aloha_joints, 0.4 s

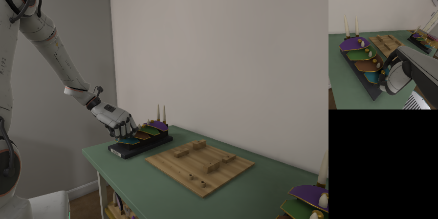R joints -67 20 111 -70 73 126, 419 428 65, 23 18 -95, 72 -69 4, 10, tips 25 44 155, 26 87 156, 9 63 91, -14 60 80, -31 59 73. Torso joints 450. Camera 227 -386 379, 42 88 -22, 90 -44 -1
[-1.178, 0.345, 1.934, -1.226, 1.269, 2.201, 0.07, 0.025, 0.044, 0.155, 0.026, 0.087, 0.156, 0.009, 0.063, 0.091, -0.014, 0.060, 0.080, -0.031, 0.059, 0.073, 0.450]

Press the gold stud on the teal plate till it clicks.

[-1.178, 0.338, 1.932, -1.225, 1.275, 2.191, 0.07, 0.025, 0.043, 0.154, 0.025, 0.090, 0.156, 0.009, 0.062, 0.103, -0.014, 0.056, 0.090, -0.030, 0.054, 0.081, 0.450]
